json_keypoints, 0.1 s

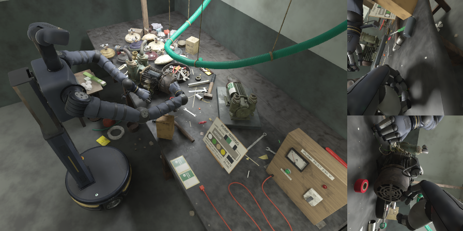R 738 -103 893, 74 49 -46, -43 87 24, 26, tips 15 26 125, 24 67 125, 6 67 126, -10 41 66, -21 39 59. L 544 17 759, 40 10 -91, -41 91 -8, 0, tips 17 -37 106, 19 -53 108, 7 -44 66, -10 -42 59, -22 -41 53. Base. Camera 33 -1117 1932, 37 57 -73, 83 -55 0
{"right": {"points": [648.8, -162.6, 948.0, 747.5, -123.2, 887.6, 727.7, -83.2, 898.9], "thumb": [15.2, 26.3, 124.7], "index": [24.1, 67.4, 125.3], "middle": [6.4, 67.3, 125.6], "ring": [-10.3, 40.7, 65.9], "little": [-21.3, 38.6, 59.4]}, "left": {"points": [496.5, 5.3, 868.6, 540.3, 26.6, 758.4, 548.4, 8.4, 760.0], "thumb": [17.3, -37.2, 105.6], "index": [19.5, -53.3, 107.7], "middle": [6.7, -44.3, 65.8], "ring": [-10.3, -42.2, 58.7], "little": [-21.6, -41.2, 53.2]}, "base": [0.0, 0.0, 0.000]}

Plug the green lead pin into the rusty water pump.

{"right": {"points": [649.1, -162.6, 947.9, 747.7, -123.2, 887.6, 727.9, -83.1, 898.8], "thumb": [15.4, 26.6, 124.7], "index": [24.0, 66.8, 125.2], "middle": [6.4, 66.9, 125.6], "ring": [-10.3, 40.7, 66.0], "little": [-21.0, 38.6, 59.4]}, "left": {"points": [500.6, 8.0, 868.0, 537.2, 26.7, 754.8, 545.4, 8.0, 756.2], "thumb": [18.3, -38.2, 105.6], "index": [19.7, -50.3, 106.0], "middle": [6.7, -44.5, 66.3], "ring": [-10.3, -41.2, 59.7], "little": [-21.2, -40.7, 53.4]}, "base": [-0.1, 0.0, 0.000]}
